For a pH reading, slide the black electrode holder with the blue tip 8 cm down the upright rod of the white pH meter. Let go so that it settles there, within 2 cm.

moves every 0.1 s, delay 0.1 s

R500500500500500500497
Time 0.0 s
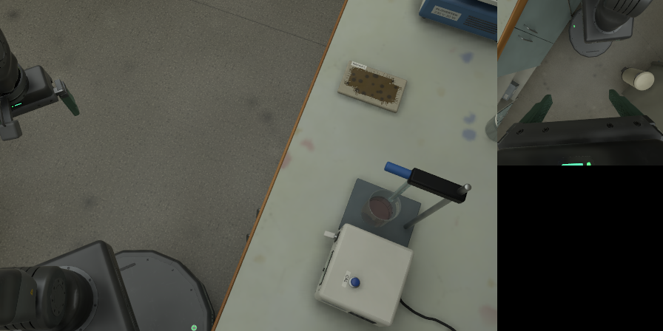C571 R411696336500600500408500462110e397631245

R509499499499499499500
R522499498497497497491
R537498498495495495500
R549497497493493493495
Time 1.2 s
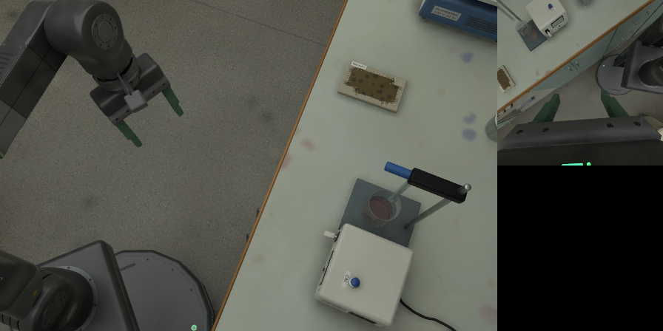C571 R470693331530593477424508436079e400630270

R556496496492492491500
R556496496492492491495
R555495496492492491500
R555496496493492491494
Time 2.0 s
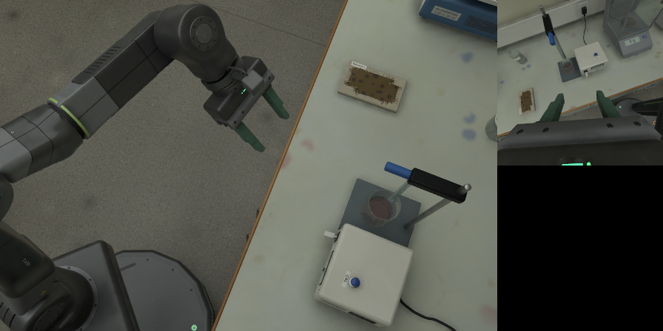C571 R520690327556575466443506418062e418635288

R555497494493491491500
R555498495493491491497
R550499495493492491500
R543500495494494493497
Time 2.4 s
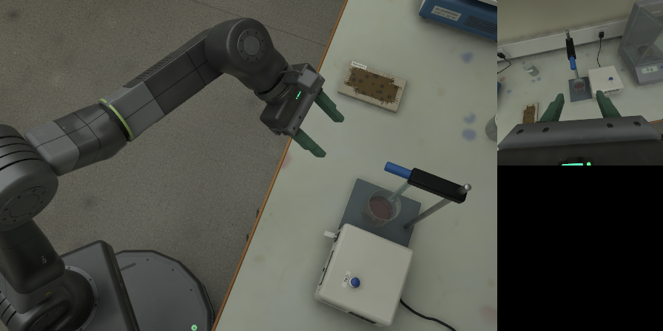C571 R544690324569564466454502411059e429639292

R532500494495495494500
R523501495496496495500
R513501497498497497500
hold
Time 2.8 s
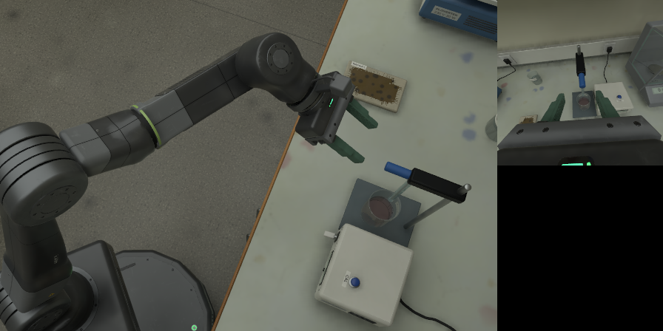C571 R556690322574558466459500409059e435642294

R499499500
hold
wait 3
R498499499
hold
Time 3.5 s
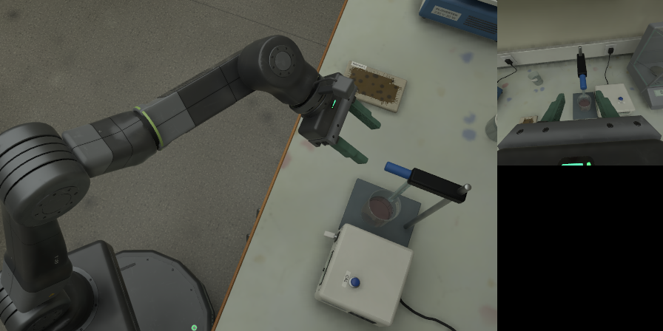C571 R556690322575557467460500409059e435642294

hold
hold
R505505496500500500495
R512511492500500500486
R518516488
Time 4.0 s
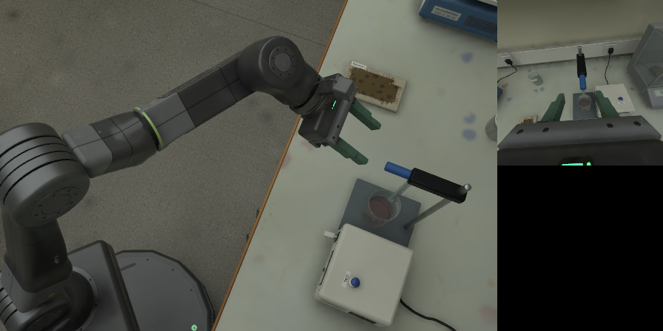C571 R557692321575558467460500408057e437643294

R520518487500500500489
R521518487
R520517488
R517515490
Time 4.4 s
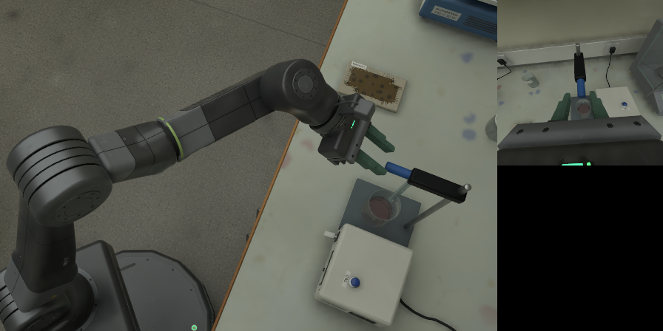C571 R567700315575558467460500409036e445646294

R513511493
R508506496
R504503497
R501501499
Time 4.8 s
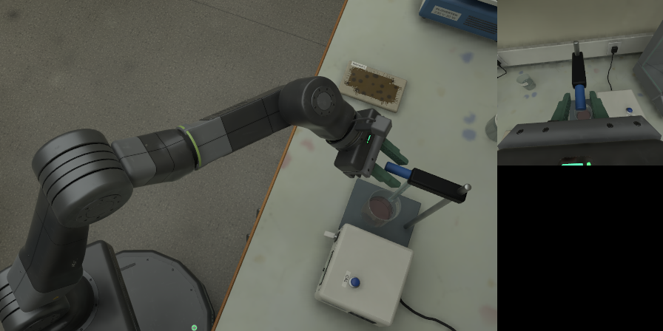C571 R572705313575558467460500409036e449649294

hold
R499499500500500499464
hold
hold
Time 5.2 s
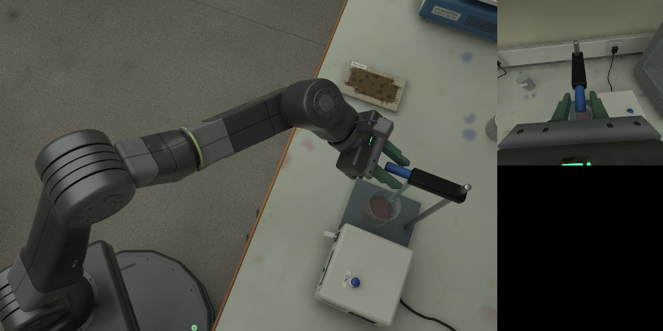C571 R573705312575557467460500409036e449649294

hold
hold
hold
hold
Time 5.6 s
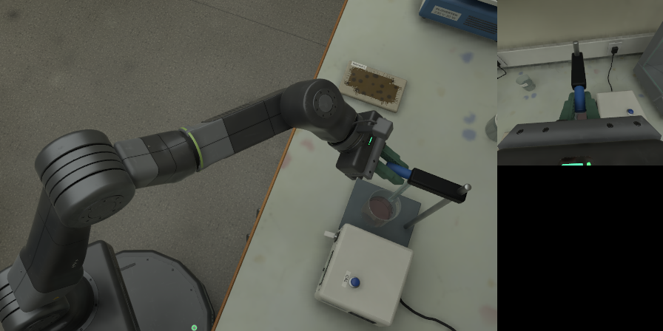C571 R573705312575557467459500409017e449649294

hold
R499505501
R499511501
R499518501
R499522500
R499524500
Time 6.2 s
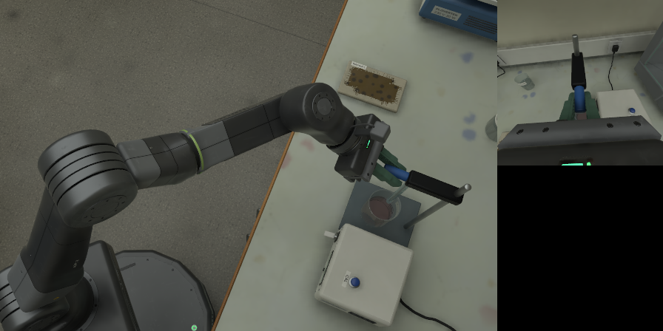C571 R573711312575557467460500409017e450650295

R499525501
R499523501
R499520501
R499515501
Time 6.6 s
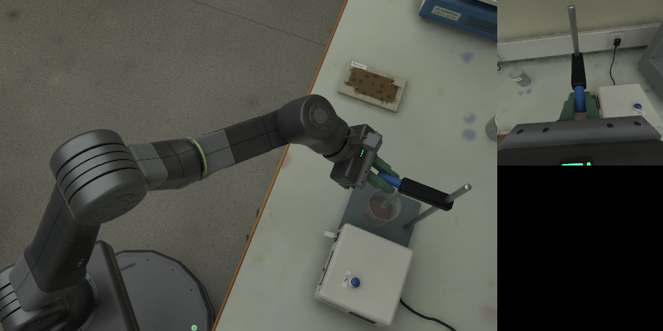C571 R573721312576556467460500409017e453652296

R499510501
R499504501
hold
hold
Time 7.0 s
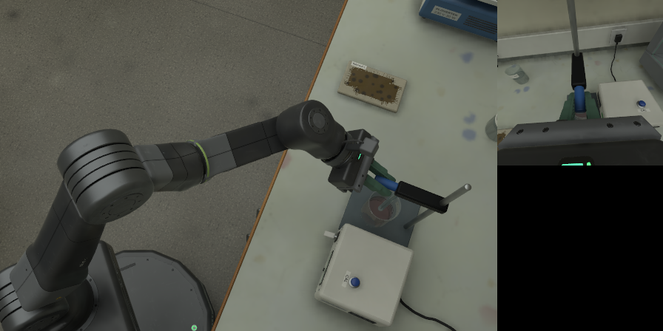C571 R573725312575557467460500409017e454653296

hold
R499499501500500501527
hold
hold
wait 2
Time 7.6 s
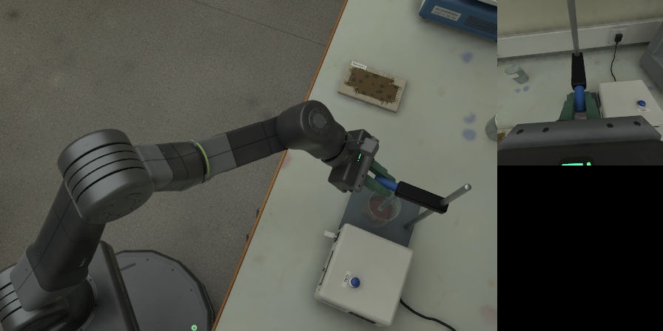C571 R573725313575557467460500408038e454653297

R498499499
R493495501500500500526
R486489505
R476481509500500500535
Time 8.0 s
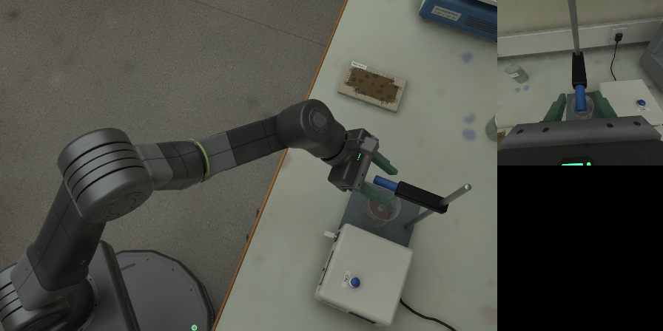C571 R571724313575557467460500408070e452651296

R467476513
R463473515500500500519
R465474515
R471478512
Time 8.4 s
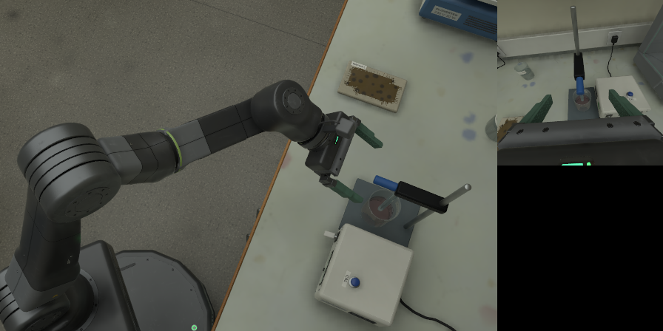C571 R557713319575557467460500408110e439644295

R480484508
R488491504
hold
R498499500
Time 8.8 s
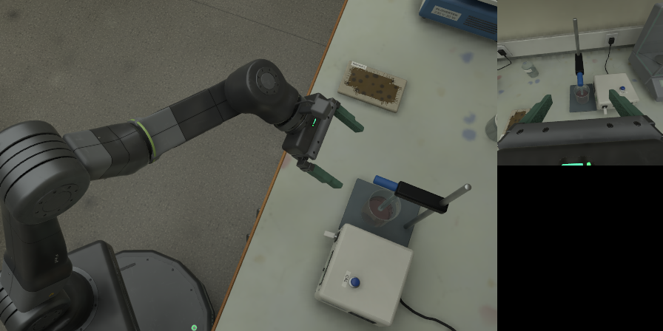C571 R550708322575557467460500408110e435642294

hold
hold
hold
hold
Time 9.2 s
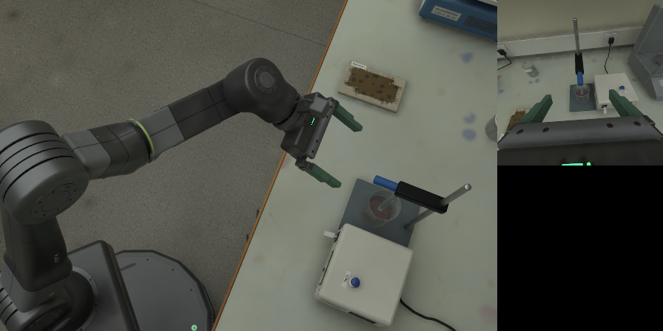C571 R550708323575557467460500408110e435642294

hold
hold
hold
hold
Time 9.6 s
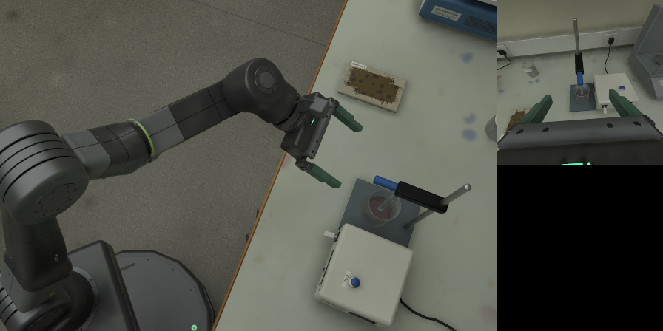C571 R550708323575557467460500408110e435642294

done
